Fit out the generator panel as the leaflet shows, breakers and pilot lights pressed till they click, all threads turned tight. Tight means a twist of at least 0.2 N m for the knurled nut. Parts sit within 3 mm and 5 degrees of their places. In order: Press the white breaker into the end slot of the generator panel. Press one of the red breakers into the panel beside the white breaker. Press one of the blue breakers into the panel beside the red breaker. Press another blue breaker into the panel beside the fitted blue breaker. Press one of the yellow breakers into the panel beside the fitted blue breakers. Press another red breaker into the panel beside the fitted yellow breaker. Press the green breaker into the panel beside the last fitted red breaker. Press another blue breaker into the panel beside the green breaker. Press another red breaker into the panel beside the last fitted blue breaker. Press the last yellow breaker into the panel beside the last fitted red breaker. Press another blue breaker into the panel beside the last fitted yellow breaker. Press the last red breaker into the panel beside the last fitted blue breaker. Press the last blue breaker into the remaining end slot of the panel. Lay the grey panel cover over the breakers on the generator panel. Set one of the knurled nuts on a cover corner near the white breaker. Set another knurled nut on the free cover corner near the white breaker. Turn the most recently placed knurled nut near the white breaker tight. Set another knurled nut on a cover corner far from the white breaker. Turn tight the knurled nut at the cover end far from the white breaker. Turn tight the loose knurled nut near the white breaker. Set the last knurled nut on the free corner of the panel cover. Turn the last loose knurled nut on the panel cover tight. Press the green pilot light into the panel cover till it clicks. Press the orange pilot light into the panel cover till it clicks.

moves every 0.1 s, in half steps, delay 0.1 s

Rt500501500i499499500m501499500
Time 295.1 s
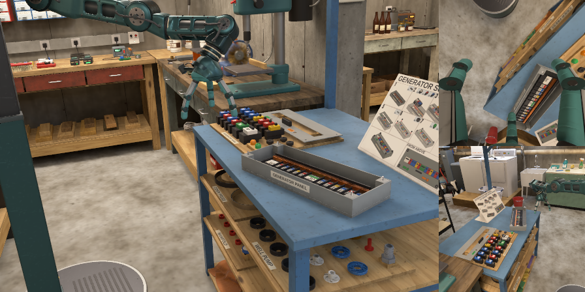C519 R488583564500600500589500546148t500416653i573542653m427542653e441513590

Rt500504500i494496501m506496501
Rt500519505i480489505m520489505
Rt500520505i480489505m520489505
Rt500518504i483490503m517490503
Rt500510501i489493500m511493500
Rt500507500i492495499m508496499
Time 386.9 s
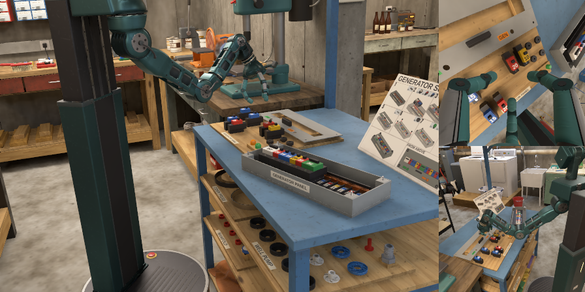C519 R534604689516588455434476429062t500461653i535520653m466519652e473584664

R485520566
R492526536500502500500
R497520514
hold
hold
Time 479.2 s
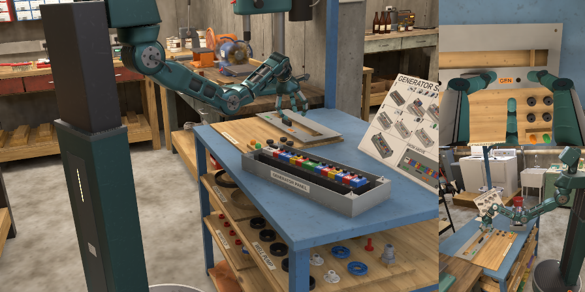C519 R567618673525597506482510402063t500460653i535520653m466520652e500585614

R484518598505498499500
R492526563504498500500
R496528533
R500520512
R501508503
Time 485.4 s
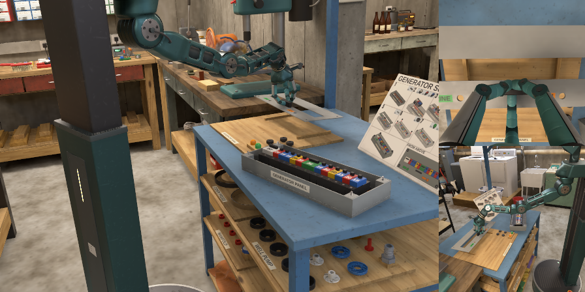C519 R565608688525597509484513402005t500495652i505503652m482511650e499556622

R498452499e498458499
R500448500e500456500
R500450500e500458500
R498452499e500460500
R498454499e498460499
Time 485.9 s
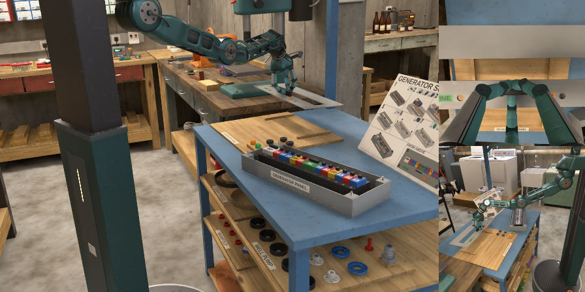C519 R565597688525597509484513402005t500495652i505503652m482511650e499545622

R498452499e500458500
R498458499e500458500
R498466499e500462500
R498480499
hold
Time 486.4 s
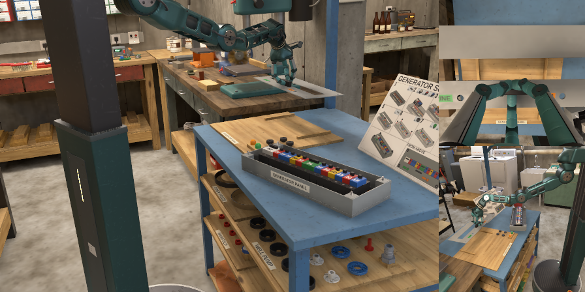C519 R565588688525597509484513402005t500495652i505503652m482511650e499535622

hold
hold
hold
R497494498
R487494490
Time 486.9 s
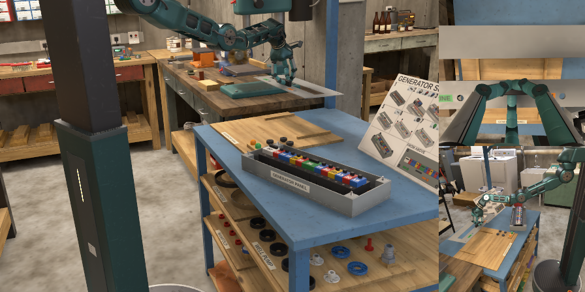C519 R565588688525597509484513402005t500495652i505503652m482511650e499536621

R470494480
R450496463501498498500
R432496449
R418496438501496498500
R411494434501496498500
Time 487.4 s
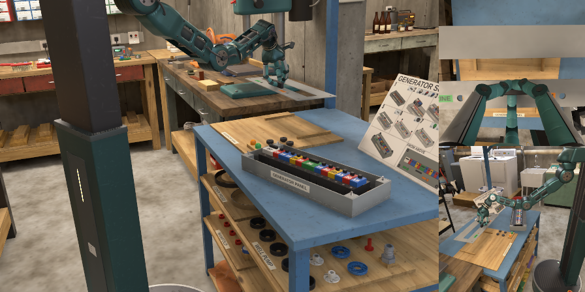C519 R552588679525596510486514402005t500495652i505503652m482511650e488556613

R408496428501496498500
R409498426501494498500
R414502422500494500500
R420502416500494500500
R430504408498494499500
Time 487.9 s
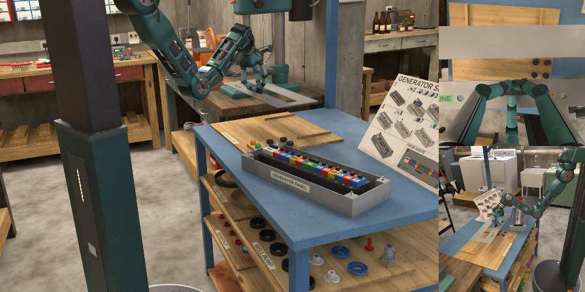C519 R529589659526596513491515402005t500495652i505503652m482511650e472573598

R437506403499494497500
R448510398501494498500
R455512393500494500500
R470516388498494499500
R484518387499494497500
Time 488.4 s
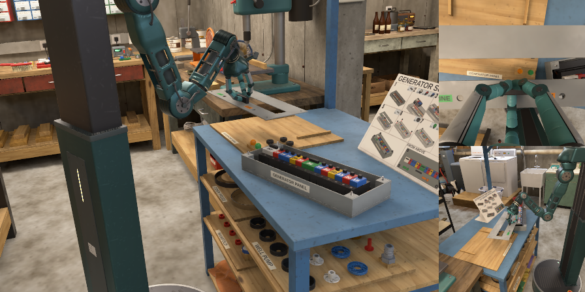C519 R517592633526595514496516401005t500495652i505503652m482511650e458582580

R499520387501492498500
R511520387500492500500
R521522389498494499500
R531524392499494497500
R539524395499494497500
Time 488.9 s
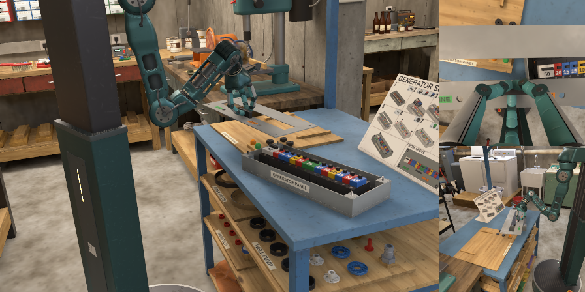C519 R520598604526595516503516401005t500495652i505503652m482511650e451584571

R546524397499494497500
R552524400499494497500
R557524403498494499500
R560524405497494498500
R562522407498494496500
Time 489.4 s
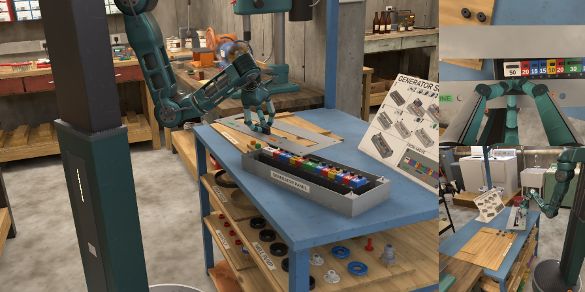C519 R534605579527595517509515402005t500495652i505503652m482511650e462582565

R564522410
R566520411499498497500
R561520420498498499500
R554516427499496502500
R542512443
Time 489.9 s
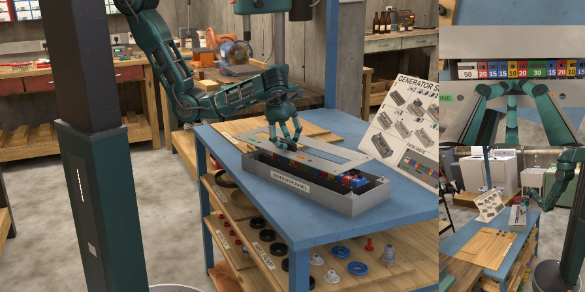C519 R550612557526595518512515402005t500495652i505503652m482511650e478575554

R529506457499498502500
R518504471501500503500
R511500481
R506500490500500500500
hold
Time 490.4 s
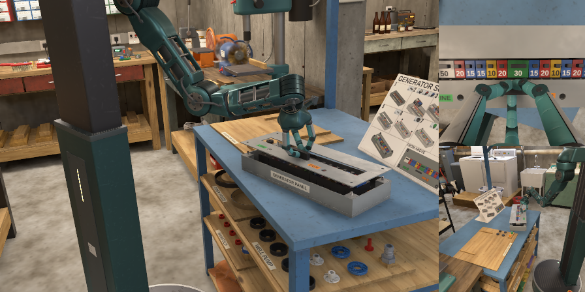C519 R555614549524595518513515402005t500495652i505503652m482511650e484570550

hold
R497494501
hold
hold
R497504498502500497500
R495514497501500494500
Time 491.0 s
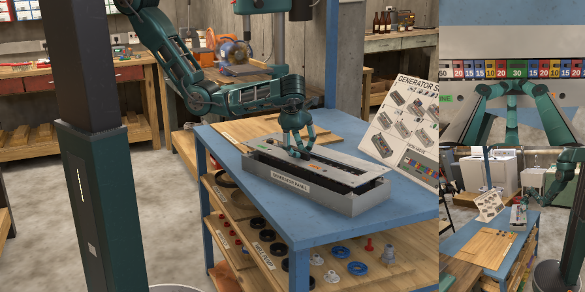C519 R555614549524595518513515402005t500495652i505503652m482511650e484570550

R494518499
R497514501
R500510500
R500508500
R498508499
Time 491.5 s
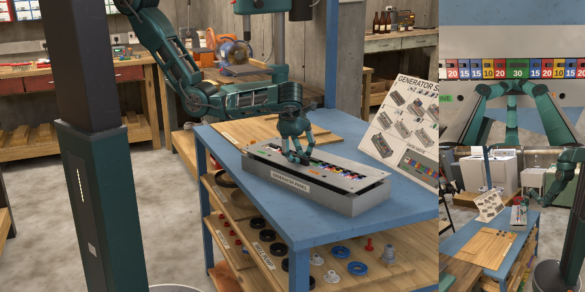C519 R555619549526595518513515402005t500495652i505503652m482511650e483571550

R497510501
R497512501
R500508500
R500504500
R500498500
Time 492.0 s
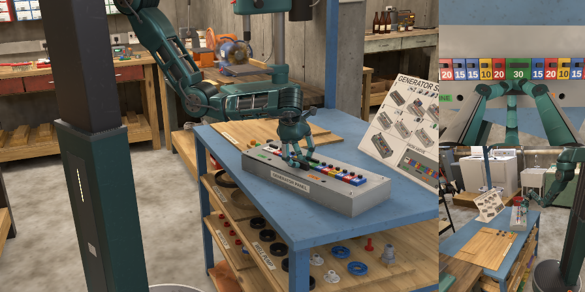C519 R555622549526595518513515402005t500495652i505503652m482511650e483571550

hold
hold
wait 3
R496496500
hold
hold
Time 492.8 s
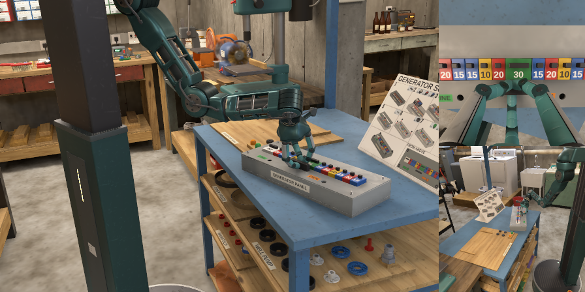C519 R555622549526595518513515402005t500495652i505503652m482511650e482571550

Rm522488487
R500500500m491505499
Rm492504498
Rt500528479i467481468m492504498
R495500497m494503500
R495500497m500500503
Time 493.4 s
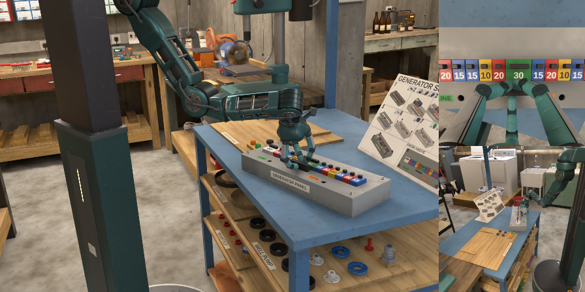C519 R555622549527595518514515402011t500495652i505503652m473516648e482571550

Rm503498503
R497500498499502502500m504498503
hold
hold
R495500497500500500500
hold
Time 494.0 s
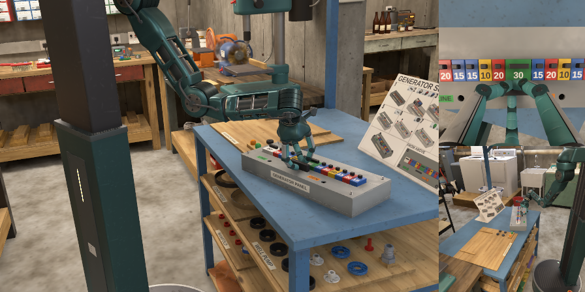C519 R555622549527595518513515402009t500495652i505503652m476514652e482571550

hold
R497492498
R497484498
R495476497
R494476499
R499484502
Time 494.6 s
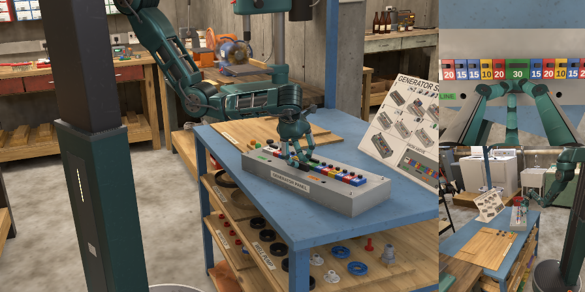C519 R554618549527595518513515402009t500495651i505503652m476514652e482571550

hold
hold
hold
hold
hold
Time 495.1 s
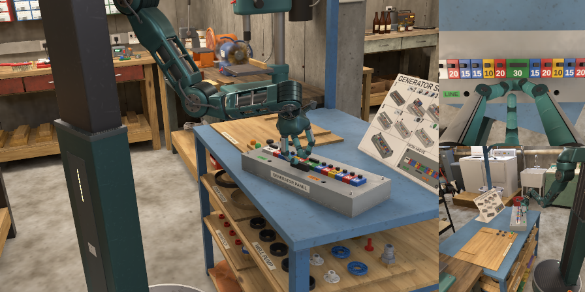C519 R554617549526595518513515402009t500495651i505503652m476514652e482571550

R499480509499500497500t500493499i500500497m508495500
R498462527499500495500t500481501i516509501m504498500
R498464572496504500500t500480501i520512502m498501500
R499478617496506507500t500483501
R501490644495508511500i509505501
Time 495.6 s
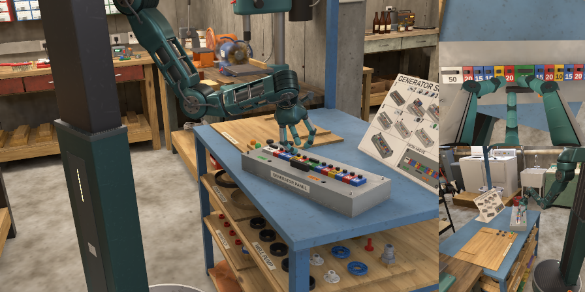C519 R554611563526595515511513401035t500475652i522513653m477513653e480574557

R501500648494508513500
R499504647493510515500
R500504645493510515500i500500499
R500504645495510516500t500501501i499499500
R499504647495510516500
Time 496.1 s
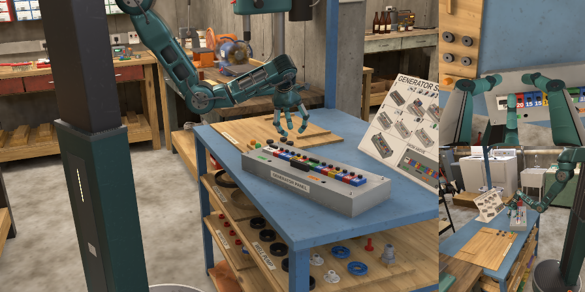C519 R554612601514599507501507400040t500471652i525514652m476514653e483574573

R500504650493510515500t500501500
R500506650493508515500
R500512645496508514500
R500524634498508511500
R501552594499504506500
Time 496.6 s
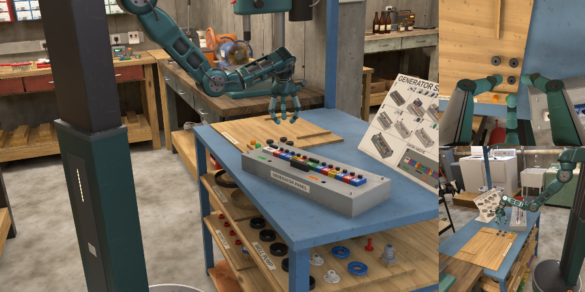C519 R553615638501600501492501400039t500472652i524514653m476514653e492564593

R501576548499502502500
R502574513
R502552501
R502528497
hold
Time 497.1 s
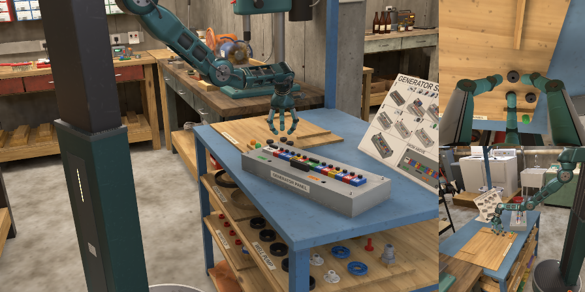C519 R553629645500600500491500400039t500472652i524514653m476514653e494560597

R501500498500500500500
R498500499
R500502500
R503510499
R505518499
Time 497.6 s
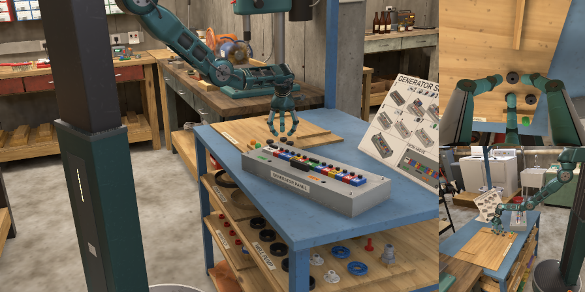C519 R554630645500600500491500400039t500472652i524514653m476514653e495560597

R504526498
R501526498
R498522499
R500512500
hold
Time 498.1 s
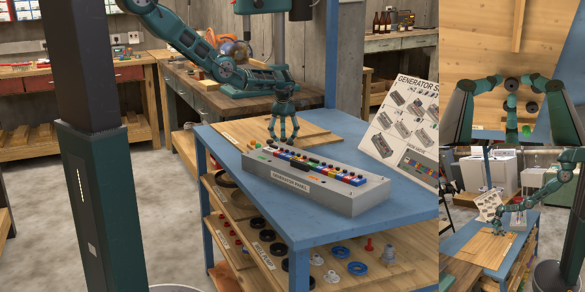C519 R554636644500600500491500400039t500472652i524514653m476514653e497557598

hold
R500500500
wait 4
R502502501
hold
hold
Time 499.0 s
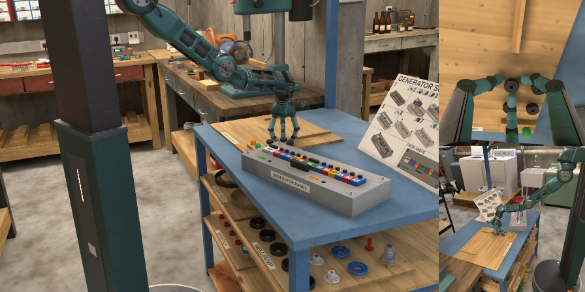C519 R554636645500600500491500400039t500472652i524514653m476514653e498556599

hold
Rt500504500i495497500m505497500
hold
Rt500504501i495497500m505497500
Rt500504500i495497499m505497499
Rt500505500i495497500m505497500
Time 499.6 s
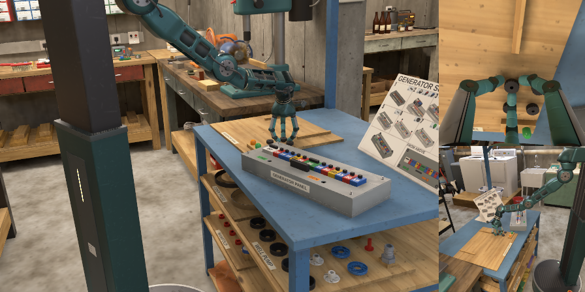C519 R554636645500600500491500400028t500477653i519511653m481511653e498557599

Rt500506500i495497500
Rt500501499i498499499m501499499
Rt500506497i491495495m509495495
Rt500513493i483491490m516491490
Rt500516492i480488487m520488488
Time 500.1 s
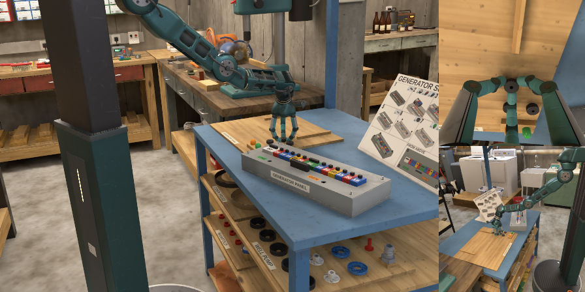C519 R554636645500600500491500400022t500480652i516509652m483510652e497557599

hold
hold
R500494500i481489489e500496500
R500482500e500482500
R500466500e500466500
